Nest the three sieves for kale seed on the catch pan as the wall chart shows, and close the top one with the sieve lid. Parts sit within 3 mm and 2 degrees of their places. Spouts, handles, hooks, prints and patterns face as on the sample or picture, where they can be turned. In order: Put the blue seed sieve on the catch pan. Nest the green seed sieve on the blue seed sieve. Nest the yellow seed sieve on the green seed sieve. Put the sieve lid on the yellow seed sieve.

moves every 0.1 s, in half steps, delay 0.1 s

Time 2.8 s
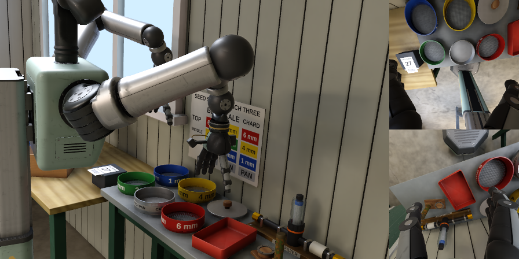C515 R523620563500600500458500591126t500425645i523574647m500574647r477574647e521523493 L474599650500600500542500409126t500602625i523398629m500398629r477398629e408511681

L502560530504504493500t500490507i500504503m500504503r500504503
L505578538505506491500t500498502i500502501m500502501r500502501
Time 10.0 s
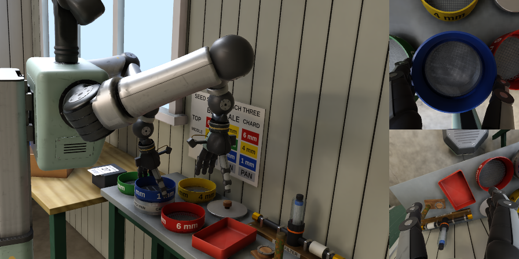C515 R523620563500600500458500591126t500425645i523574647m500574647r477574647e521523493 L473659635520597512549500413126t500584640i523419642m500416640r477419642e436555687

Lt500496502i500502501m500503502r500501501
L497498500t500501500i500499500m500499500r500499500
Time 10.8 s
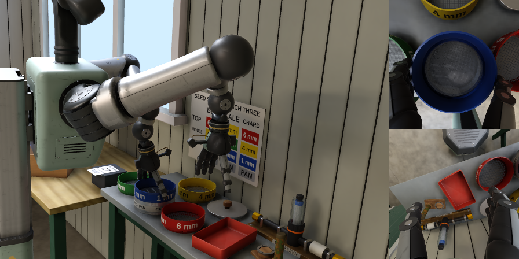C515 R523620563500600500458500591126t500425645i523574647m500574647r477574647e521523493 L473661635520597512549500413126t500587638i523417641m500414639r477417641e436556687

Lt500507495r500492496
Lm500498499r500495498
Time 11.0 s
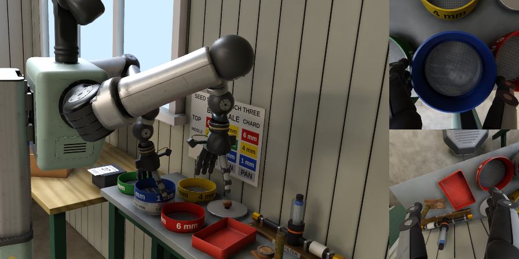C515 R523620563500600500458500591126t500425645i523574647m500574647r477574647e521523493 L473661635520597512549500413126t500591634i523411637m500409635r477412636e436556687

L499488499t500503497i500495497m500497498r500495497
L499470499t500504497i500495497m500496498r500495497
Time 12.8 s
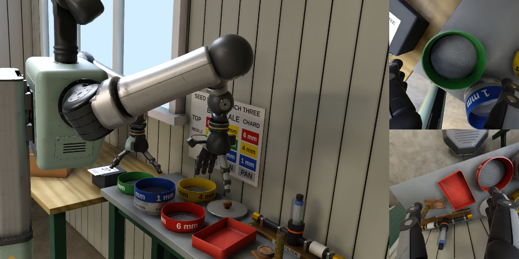C515 R523620563500600500458500591126t500425645i523574647m500574647r477574647e521523493 L451660673500600501597500478126t500598629i523404633m500403632r477402632e390558699

hold
hold
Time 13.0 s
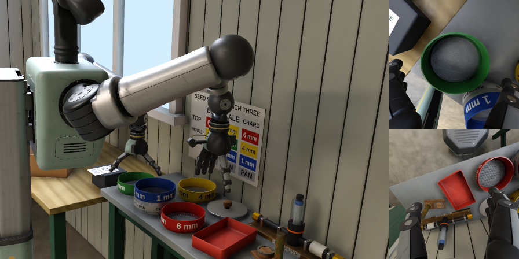C515 R523620563500600500458500591126t500425645i523574647m500574647r477574647e521523493 L451662674500600500598500481126t500598629i523404633m500403632r477402632e390559699

hold
L503510497e517498500
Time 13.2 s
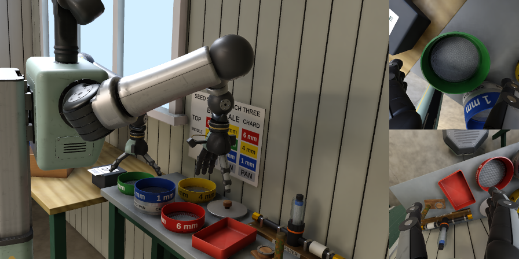C515 R523620563500600500458500591126t500425645i523574647m500574647r477574647e521523493 L451662674500600500598500481126t500598629i523404633m500403632r477402632e390559699

L504522496t500496503i500502501m500502501r500502501e521498501
L503526497t500493506i500506504m500506503r500506503e516508501
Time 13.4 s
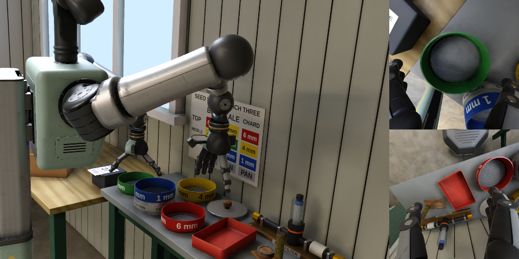C515 R523620563500600500458500591126t500425645i523574647m500574647r477574647e521523493 L451663674500600500598500481126t500598629i523404633m500403632r477402632e390559699

L500522497t500489508i500509506m500509506r500509506e510516501
L500518497t500488509i500511508m500511507r500511507e510514501
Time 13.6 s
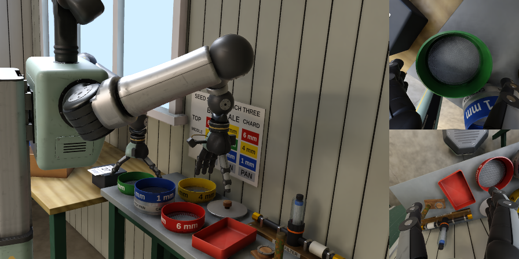C515 R523620563500600500458500591126t500425645i523574647m500574647r477574647e521523493 L451665673500600500598500481126t500597630i523405633m500404632r477403632e392559699

L499514499t500487509i500511507m500511508r500511508e507510501
L499508499t500488508i500511507m500511508r500511508e504508501
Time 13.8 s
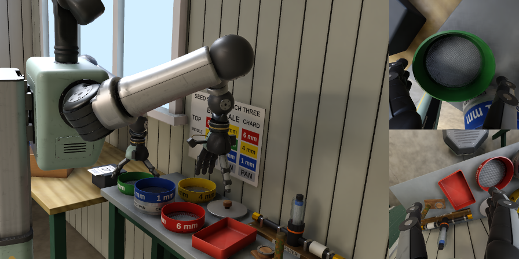C515 R523620563500600500458500591126t500425645i523574647m500574647r477574647e521523493 L452668673500600500598500481126t500590636i523412638m500411637r477410637e393561699

Lt500491505i500511506m500512507r500511507e501502499
Lt500497501i500501500m500503501r500507503
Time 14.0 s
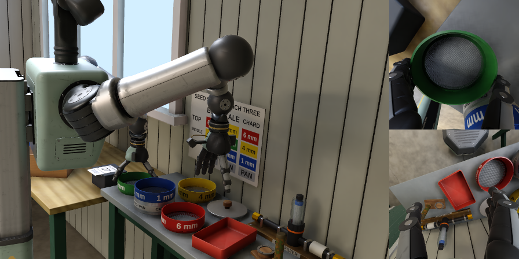C515 R523620563500600500458500591126t500425645i523574647m500574647r477574647e521523493 L451670673500600500598500481126t500586639i523416641m500414640r477415640e393562699

Lt500492504i500504501m500506502r500502500
Lt500484507i500506502m500508503r500503501
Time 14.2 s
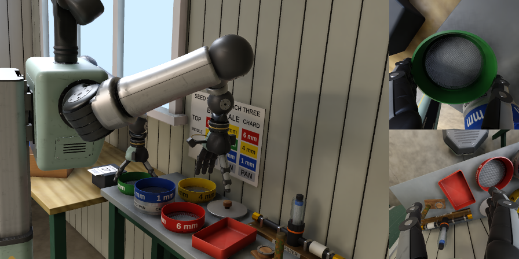C515 R523620563500600500458500591126t500425645i523574647m500574647r477574647e521523493 L452669673500600500598500481126t500586639i523418642m500415641r477419643e393562699

Lt500478509i500509504m500511505r500506502
L497498497i500509504r500507503
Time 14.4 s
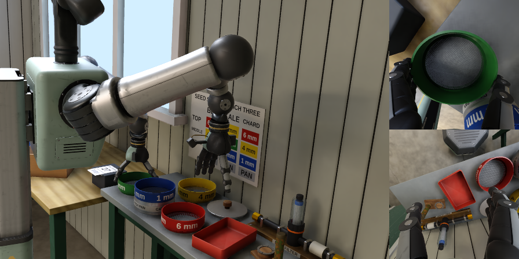C515 R523620563500600500458500591126t500425645i523574647m500574647r477574647e521523493 L452669673500600500598500481126t500585639i523418641m500416640r477419642e393562699

L497490497i500510504
L500478497t500481508i500510505
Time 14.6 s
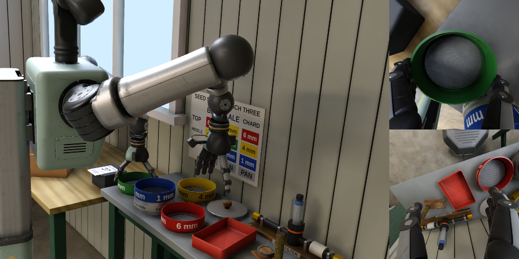C515 R523620563500600500458500591126t500425645i523574647m500574647r477574647e521523493 L452669673500600500598500481126t500583640i523417641m500415640r477419642e393562699

L501458496500498500500m500512506
L504438493
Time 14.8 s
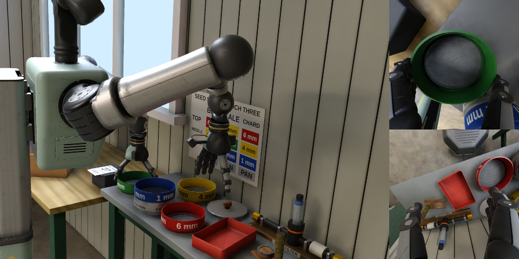C515 R523620563500600500458500591126t500425645i523574647m500574647r477574647e521523493 L452668673500600500598500481126t500583640i523417641m500415640r477419642e392561699

L505420489500498500500
L508408480500496500500
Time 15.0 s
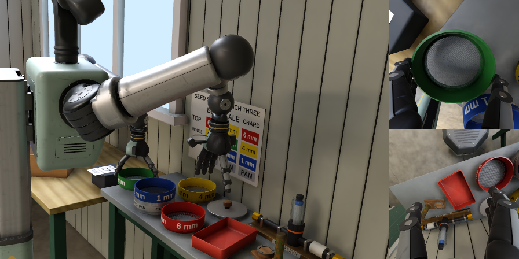C515 R523620563500600500458500591126t500425645i523574647m500574647r477574647e521523493 L452663673500600500598500482126t500582641i523417642m500416641r477420643e391559699

L519414466500494500500
L528428450501494501500e554450496
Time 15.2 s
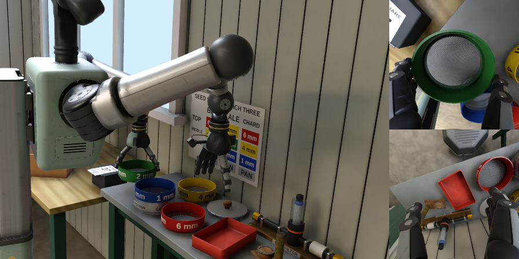C515 R523620563500600500458500591126t500425645i523574647m500574647r477574647e521523493 L453651671500600500599500483126t500582641i523417642m500415641r477420643e389557699

L538454431501494501500e580438491
L547476418500494500500e600444482
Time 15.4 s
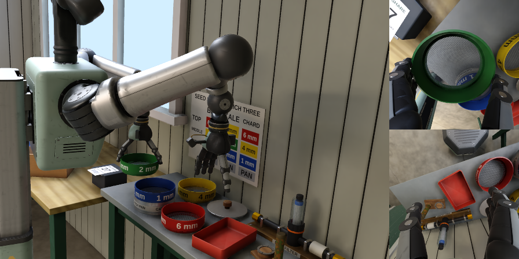C515 R523620563500600500458500591126t500425645i523574647m500574647r477574647e521523493 L456644666500600500599500486126t500582641i523418642m500416641r477420643e394552698

L547490415500496500500e605466476
L548490414500496500500e603474473
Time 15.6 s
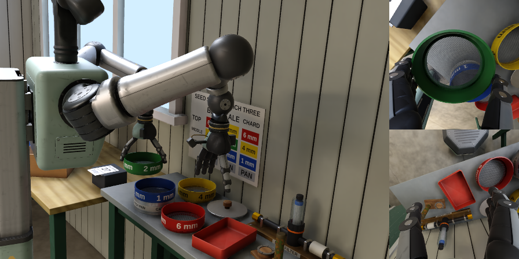C515 R523620563500600500458500591126t500425645i523574647m500574647r477574647e521523493 L461641657500600500599500488126t500582641i523418642m500416641r477420643e405545697

L544492418500494500500e597480468
L540494422
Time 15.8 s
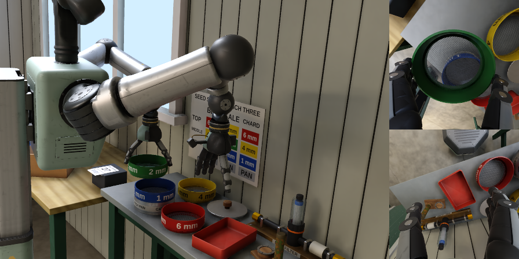C515 R524620563500600500458500591126t500425645i523574647m500574647r477574647e521523493 L466640648500600501599500490126t500582641i523418642m500416641r477420643e416542694

L529502443499498499500t500483507i500511504m500512505
L519508466499498499500
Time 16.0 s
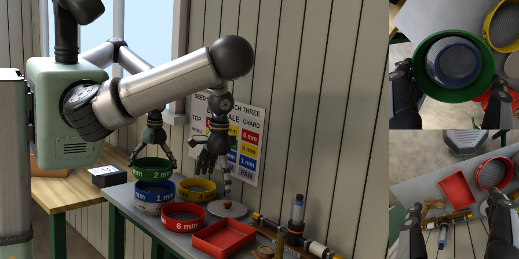C515 R523620563500600500458500591126t500425645i523574647m500574647r477574647e521523493 L471640639499600501600501491126t500582641i523418642m500416641r477420643e427541689

L507504484
L500500494
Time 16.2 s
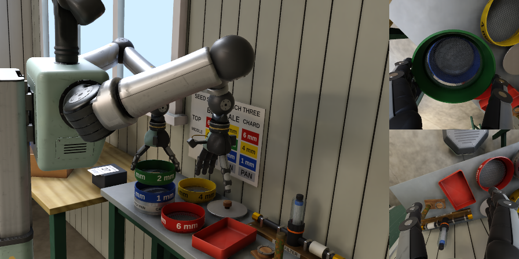C515 R524620563500600500458500591126t500425645i523574647m500574647r477574647e521523493 L474641635500600500600500492126t500582641i523418642m500416641r477420643e431541687

hold
hold
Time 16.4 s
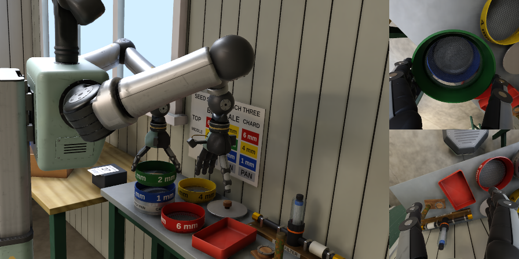C515 R523620563500600500458500591126t500425645i523574647m500574647r477574647e521523493 L474641634500600500600500492126t500582641i523418642m500416641r477420643e432542687

hold
hold
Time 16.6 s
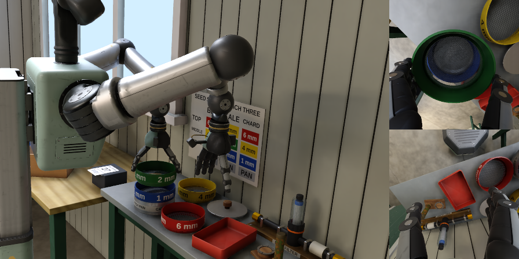C515 R523620563500600500458500591126t500425645i523574647m500574647r477574647e521523493 L474641635500600500600500492126t500582641i523418642m500416641r477420643e432542687

L497498500
hold
L497498500
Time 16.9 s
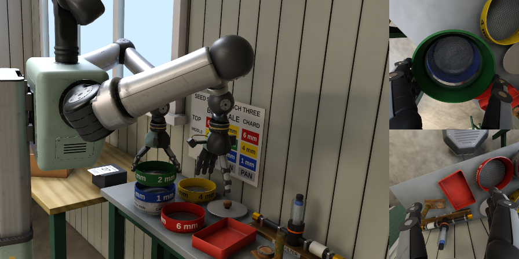C515 R523620563500600500458500591126t500425645i523574647m500574647r477574647e521523493 L474641635500600500600500492126t500582641i523418642m500416641r477420643e432542687

hold
hold
L499510499
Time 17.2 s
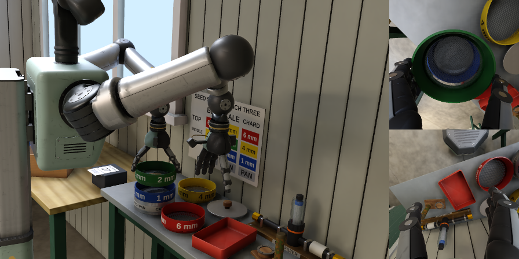C515 R523620563500600500458500591126t500425645i523574647m500574647r477574647e521523493 L474641635500600500600500492126t500582641i523418642m500416641r477420643e431542687

L497522497
L497522497503500500500
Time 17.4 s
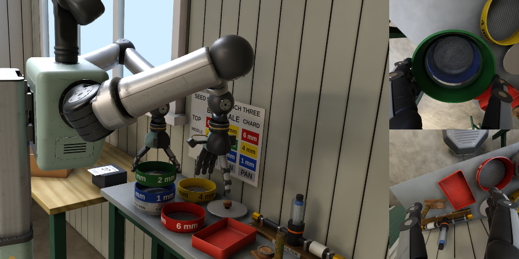C515 R523620563500600500458500591126t500425645i523574647m500574647r477574647e521523493 L474642635500600500600500492126t500582641i523418642m500416641r477420643e432542687

L497516500
L500512500
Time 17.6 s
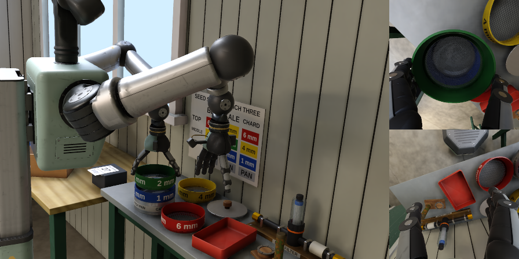C515 R523620563500600500458500591126t500425645i523574647m500574647r477574647e521523493 L474645635500600501600500492126t500582641i523418642m500416641r477420643e433544687

L499510499t500484507i500511505
L497510497
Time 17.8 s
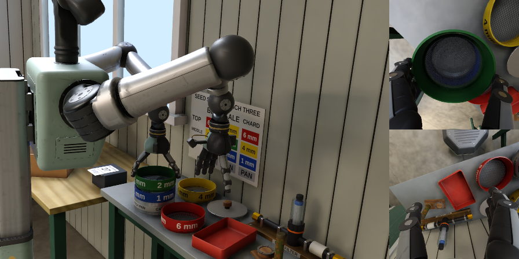C515 R523620563500600500458500591126t500425645i523574647m500574647r477574647e521523493 L474647635500600501600500492126t500582641i523418642m500416641r477420643e434545687

L499510499t500488505i500509504m500509504r500504502
Lt500496502i500503501m500503501r500501500
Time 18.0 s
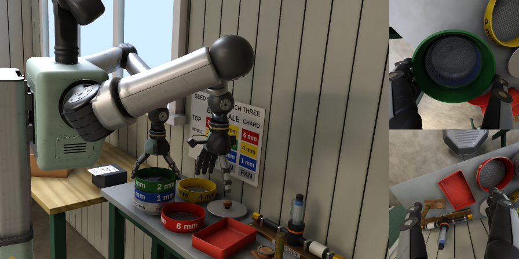C515 R523620563500600500458500591126t500425645i523574647m500574647r477574647e521523493 L474648635500600501600500492126t500583641i523418642m500416641r477420643e434546687

Lt500499500i500499500m500499500r500499500
Lt500500499i500499499m500499499r500499499
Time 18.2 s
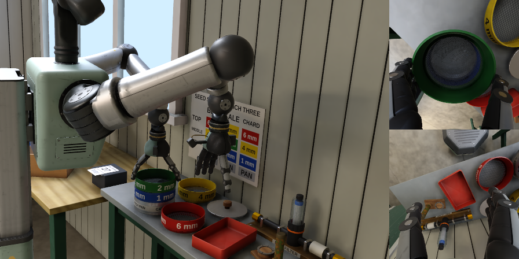C515 R523620563500600500458500591126t500425645i523574647m500574647r477574647e521523493 L474649635500600501600500492126t500583640i523418642m500416641r477420643e434547687

Lt500500499i500499499m500499499r500499499
Lt500501500i500499499m500499499r500499499
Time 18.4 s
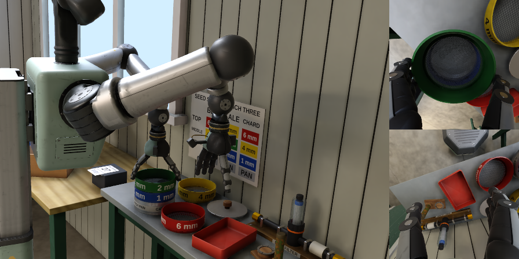C515 R523620563500600500458500591126t500425645i523574647m500574647r477574647e521523493 L474649635500600501600500492126t500584640i523417641m500414640r477419642e434547687

Lt500503499i500497498m500497498r500496498
Lt500508495i500493495m500494495r500492495
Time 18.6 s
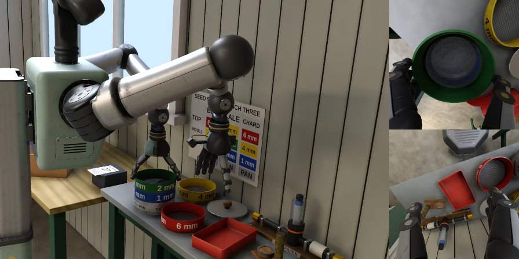C515 R523620563500600500458500591126t500425645i523574647m500574647r477574647e521523493 L474649635500600501600500492126t500585639i523416640m500414639r477418642e434547687

Lt500509493i500490493m500492494r500490493
Li500493495m500494496r500492494
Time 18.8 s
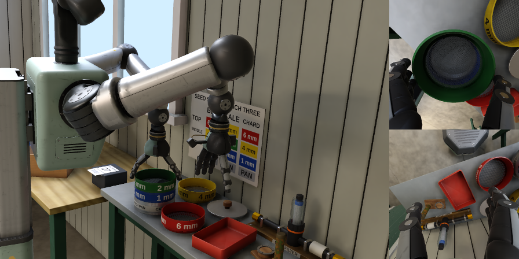C515 R523620563500600500458500591126t500425645i523574647m500574647r477574647e521523493 L474649635500600501600500492126t500588637i523413638m500411637r477414639e434546687

Lm500497498r500495496
Lr500497498
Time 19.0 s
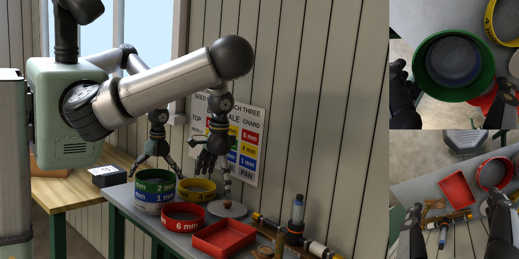C515 R523620563500600500458500591126t500425645i523574647m500574647r477574647e521523493 L474649635500600501600500492126t500593634i523408635m500407634r477409635e434546687

L499488499t500503497i500497498m500498499r500497498
L501468501t500504496i500495497m500496497r500495497
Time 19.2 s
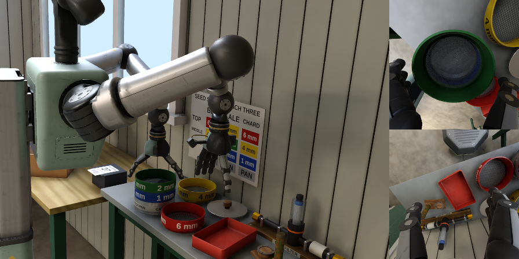C515 R523620563500600500458500591126t500425645i523574647m500574647r477574647e521523493 L474649635500600501600500492126t500594632i523407634m500407634r477407634e434546687

L519458515m500496498e491470497
L548460537
